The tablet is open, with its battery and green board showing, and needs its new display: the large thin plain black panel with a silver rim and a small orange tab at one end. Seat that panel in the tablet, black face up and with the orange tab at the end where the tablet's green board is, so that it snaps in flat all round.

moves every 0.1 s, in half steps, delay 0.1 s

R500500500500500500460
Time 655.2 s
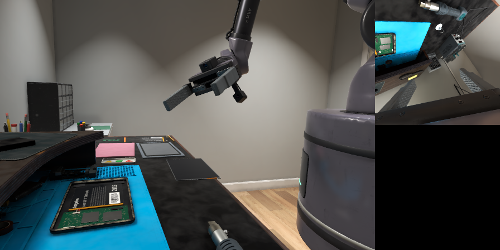C508 R502503363454536419576470443110e555403399

R501508512506498504460
R502520532517496509460
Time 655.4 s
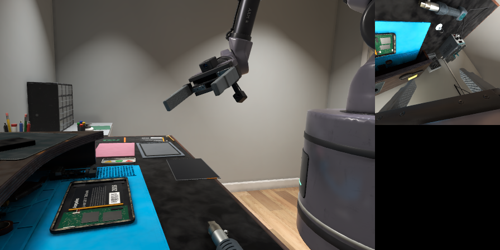C508 R503503364454536419577471443110e555403399

R503530550525496514500
R504534560531496516460
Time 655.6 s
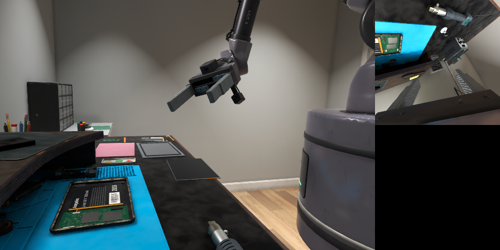C508 R503506368453540421579479442078e555404400

R506536564533494518460
R506538566533494518478
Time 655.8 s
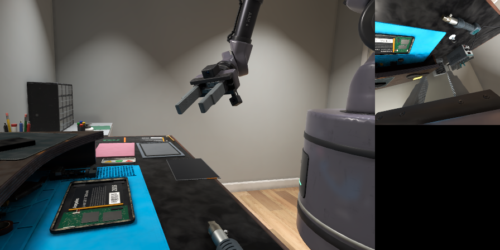C508 R503510375452546425581491442040e557405403

R504538568535494518500
R504538566535496518500
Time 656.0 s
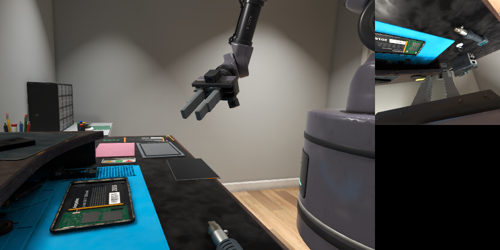C508 R504514382450550430583504444028e558406405

R504538566535496518500
R504538566535494516500
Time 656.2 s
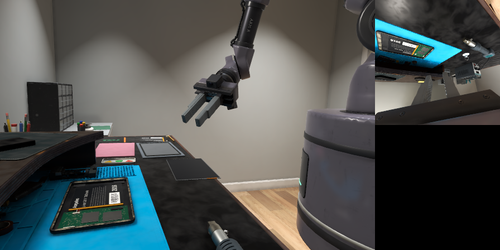C508 R504518390447555435583517447028e559407408

R502536566535494516500
R502536568535496518500
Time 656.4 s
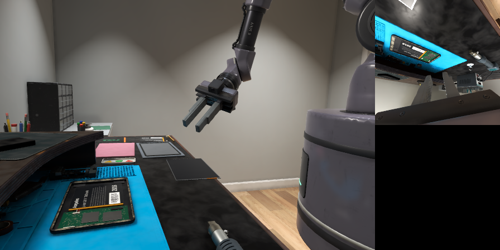C508 R504522397445559441583529452028e560408410

R504536568535496518500
R504536566535494518500
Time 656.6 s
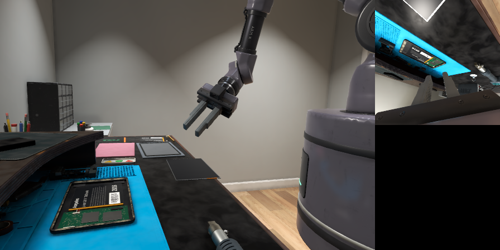C508 R504526404441561447581541458028e562410413

R504536566535496518500
R504534568533496518500
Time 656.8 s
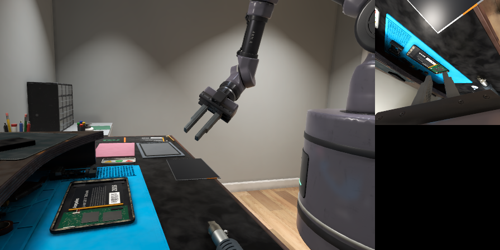C508 R505530412438563453578552466028e563412416

R504534568533496518500
R504534568535496518500
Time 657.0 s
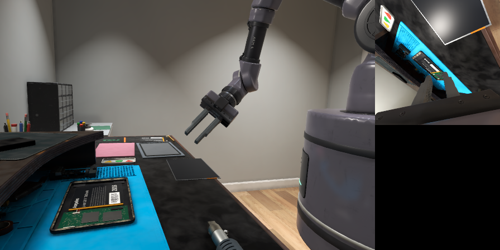C508 R505534419434563460575561474028e564415420

R502534568535496518500
R502532566535496518500
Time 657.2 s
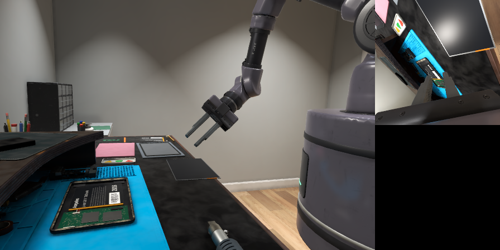C508 R505537427430563466570569484028e565419423

R504532566535496518500
R504532566533496518500
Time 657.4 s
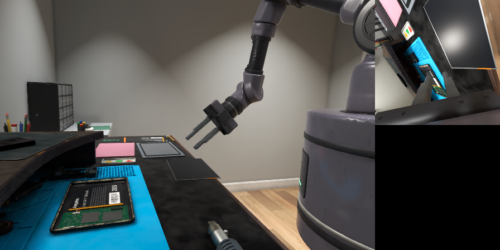C508 R505541434426562472565576495028e567423427

R502528558529496516500
R501520544523498511500
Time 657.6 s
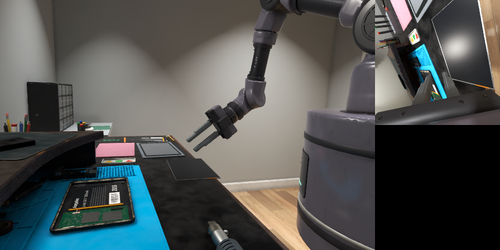C508 R506545441423559477560580505028e568428430

R500512526514500507500
hold
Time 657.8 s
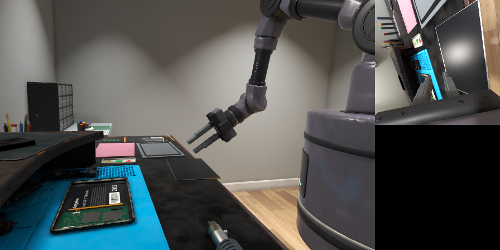C508 R506546445420557481556582512028e570431433

R500502502502502500500
hold
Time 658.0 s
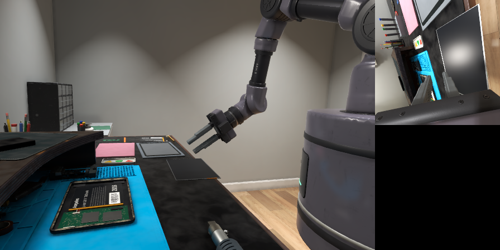C508 R506547446420557482556582512028e570432433

hold
R500518500
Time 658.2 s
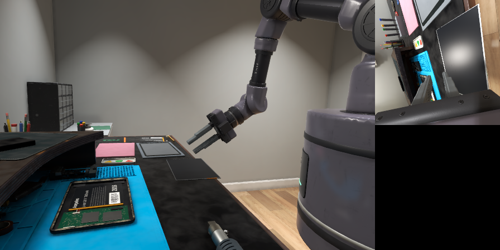C508 R506547445420557482556582512028e570432433

R498546500
R496558500
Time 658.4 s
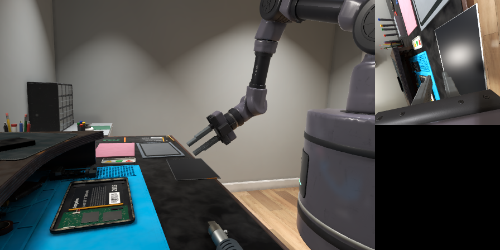C508 R506550445420557482556582512028e570434434

R496554500
R498540498
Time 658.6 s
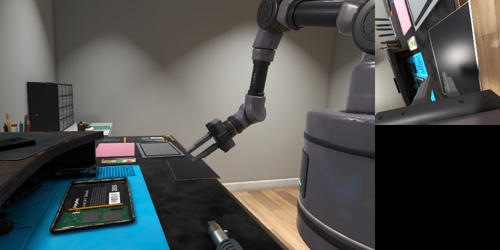C508 R505556445420557482556582512028e568440436

R500524500
R500512500
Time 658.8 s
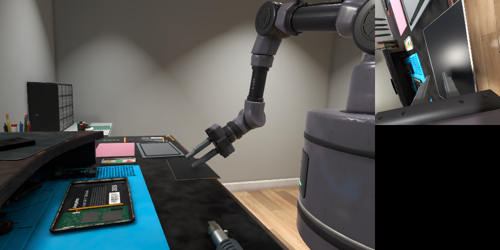C508 R505560445420557482556582512028e568444437

hold
hold
